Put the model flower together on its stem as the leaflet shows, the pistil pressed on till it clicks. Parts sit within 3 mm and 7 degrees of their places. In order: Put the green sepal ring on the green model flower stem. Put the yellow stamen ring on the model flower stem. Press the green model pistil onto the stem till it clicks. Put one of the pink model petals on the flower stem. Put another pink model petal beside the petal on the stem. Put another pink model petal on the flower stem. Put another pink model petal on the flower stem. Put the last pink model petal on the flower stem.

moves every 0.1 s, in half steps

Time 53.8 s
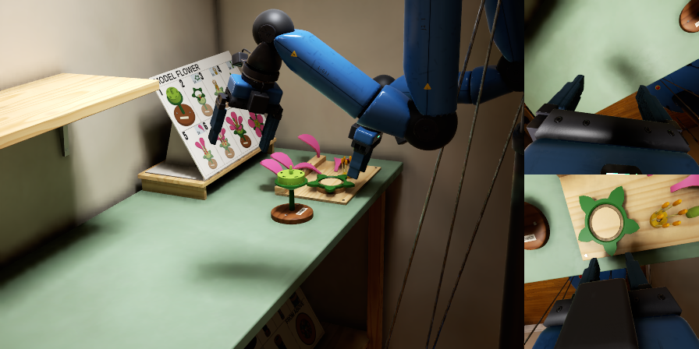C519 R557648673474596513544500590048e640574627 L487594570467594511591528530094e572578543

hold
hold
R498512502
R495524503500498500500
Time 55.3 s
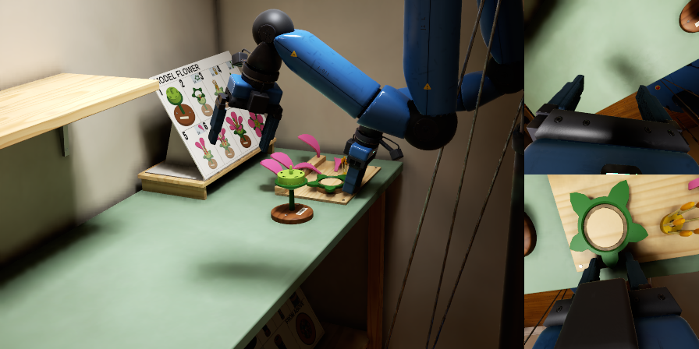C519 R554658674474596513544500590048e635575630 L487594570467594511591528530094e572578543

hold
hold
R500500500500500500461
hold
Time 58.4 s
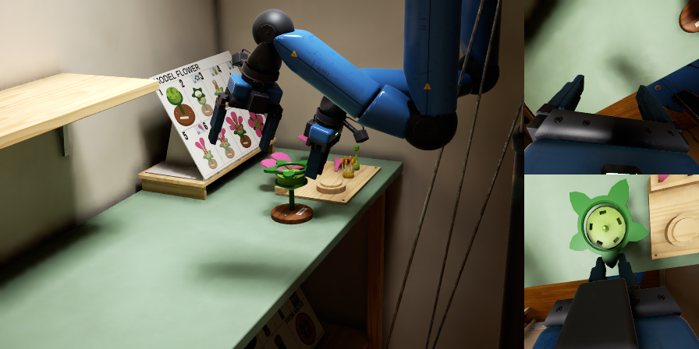C519 R527634636474596512543500590026e621578642 L487594570467594511591528530094e572578543

R502506500502500500500
R500510500
R500510500
R500510500
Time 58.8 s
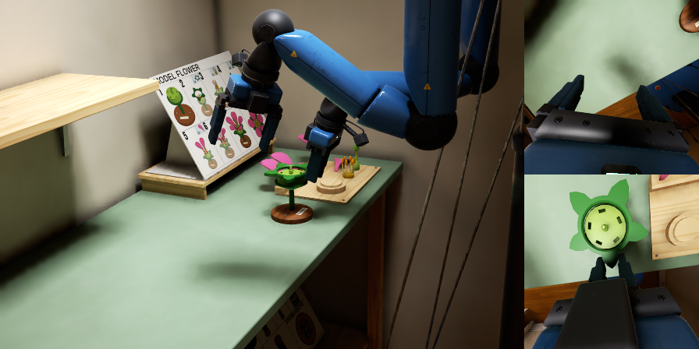C519 R527636636474596513543499590026e621578642 L487594570468594511591528530094e572578543

R500510500
R500510500
R500510502
R500510500
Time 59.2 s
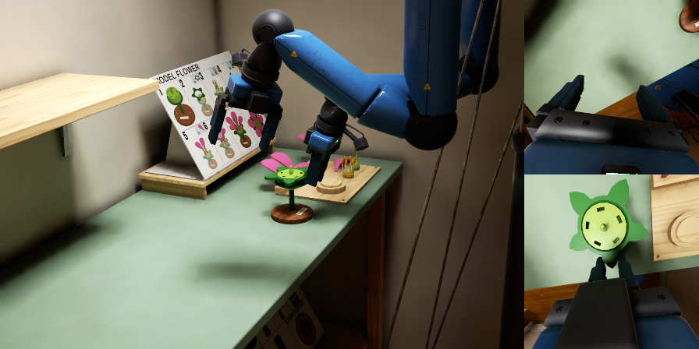C519 R527639636474596513543499590026e621578642 L487594570467594511591528530094e572578543

R500510500
R500510500
R502510500
hold
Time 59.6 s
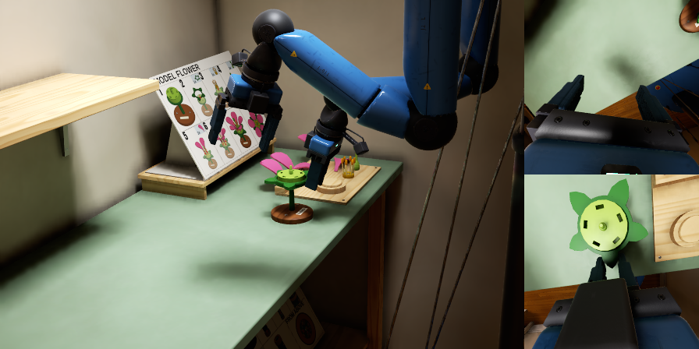C519 R527641636474596513543499590026e621578642 L487594570467594511591528530094e572578543

hold
hold
R500502500500500500516
hold
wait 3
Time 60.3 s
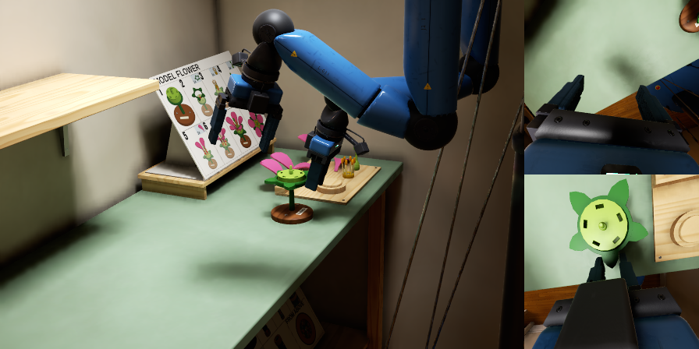C519 R527641636473595513543500590036e621578642 L487594570467594511591528530094e572578543

hold
R500496500
R504482499
R510468498
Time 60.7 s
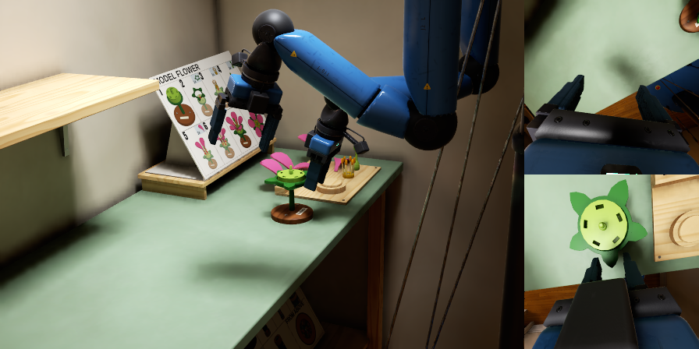C519 R527641636474596513543499590042e622578642 L487594570468594511591528530094e572578543

R519454504
R527444519498504500514
R538450551496512499500
R547464582496518499500
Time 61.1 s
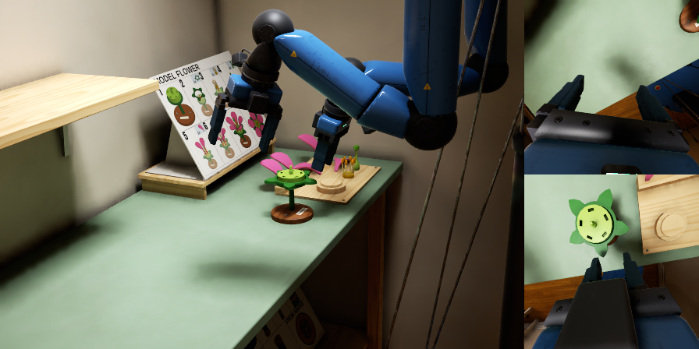C519 R532630639474596513546501589042e628577642 L487594570468594511591528530094e572578543

R553480601496524501500
R553490611496530501500
R553498617498532500500
R551504618500532500500
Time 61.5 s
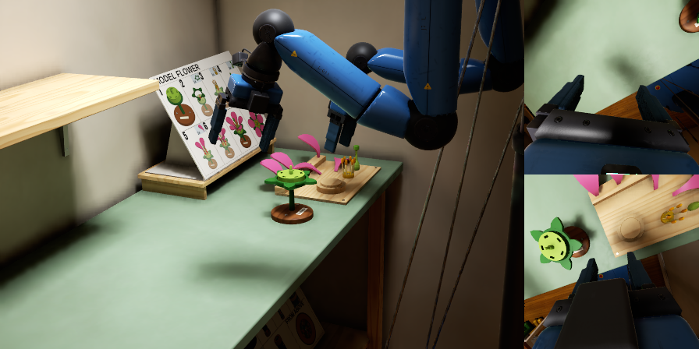C519 R545626665476596514564505577056e636576636 L487594570467594511591528530094e572578543

R549512618503532497500
R544520617507532496500
R538530608507526496500
R531538594505520497500
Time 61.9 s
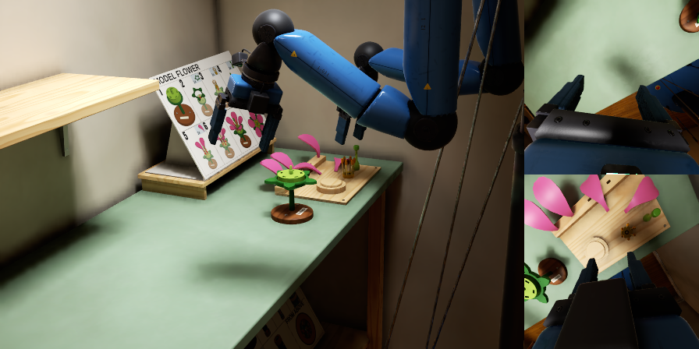C519 R554629687481596520578502562056e630577631 L487594570467594511591528531094e572578543

R517540568504514499500
R507540541504506499500
R500532520
R498522509
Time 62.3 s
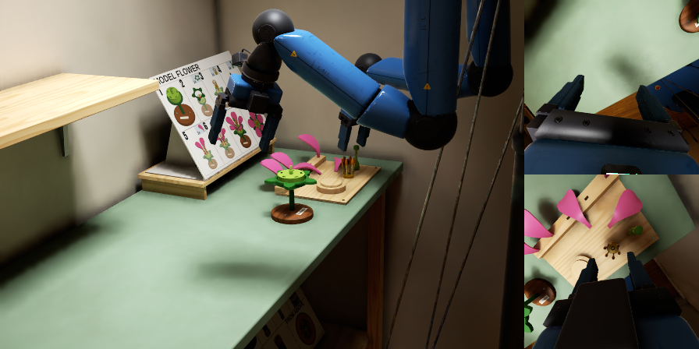C519 R557638700484596524583500556056e626577632 L487594571467594511591528530094e572578543

R499512504
R498508502500502500500
hold
R500502500
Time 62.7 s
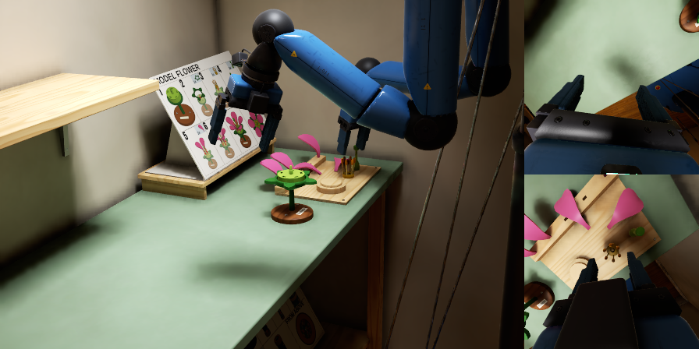C519 R556641700484596524583500555056e625577633 L487594570467594511591528530094e572578543

hold
R500500500
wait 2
R499514504
R496528509
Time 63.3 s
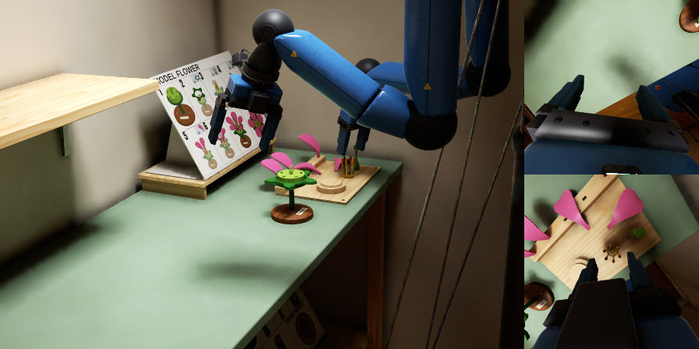C519 R556641701484596524583500555056e624578633 L487594570467594511591528530094e572578543

R494538510
R494542510
R496536509
R497524507
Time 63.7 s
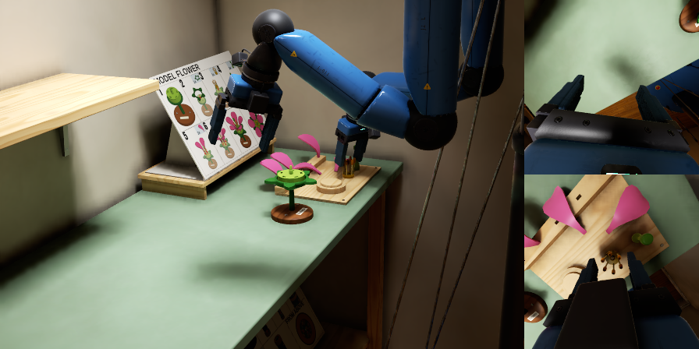C519 R555651703484596524583500555056e622578636 L487594570468594511591528530094e572578543

R497514503
R498508500
hold
hold
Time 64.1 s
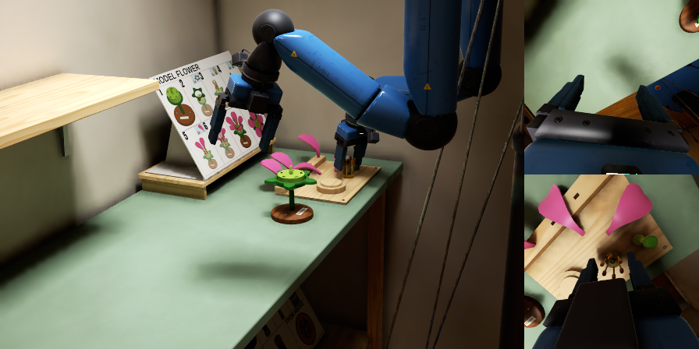C519 R554653704484596524583500555056e621578636 L487594570467594511591528530094e572578543

R500500502500500500471
hold
R500500500
hold
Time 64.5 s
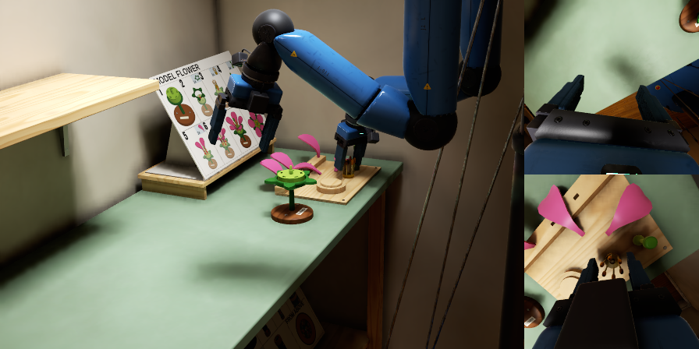C519 R555653704484596524583500555054e621578637 L487594570467594511591528530094e572578543

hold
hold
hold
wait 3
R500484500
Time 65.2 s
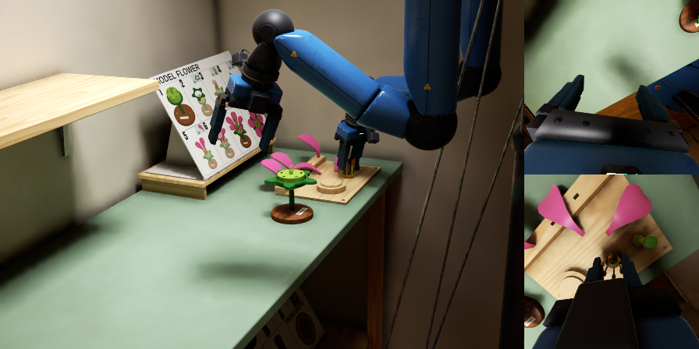C519 R555653704484596524583500555035e621578636 L487594570467594511591528530094e572578543

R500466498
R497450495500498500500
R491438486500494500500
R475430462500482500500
